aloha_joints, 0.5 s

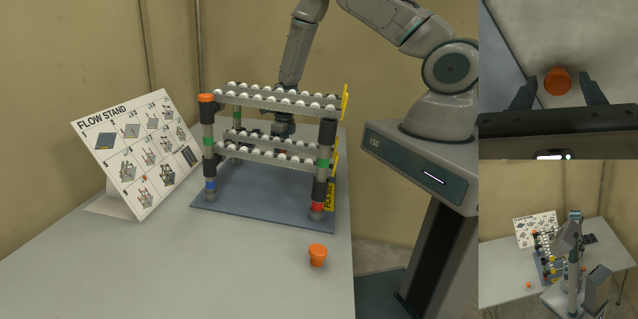R joints 52 53 -5 111 14 16 -24, 316 -383 787, 0 0 -100, -70 -71 0, 62. Torso joints 590. Base. Camera 680 560 1227, -19 -88 -43, -98 21 0
[0.915, 0.932, -0.081, 1.933, 0.240, 0.282, -0.420, 0.56, 0.590, 0.000, 0.000, 0.000]

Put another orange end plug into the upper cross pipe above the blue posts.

[0.915, 0.934, -0.080, 1.933, 0.240, 0.282, -0.419, 0.14, 0.590, 0.000, 0.000, 0.000]
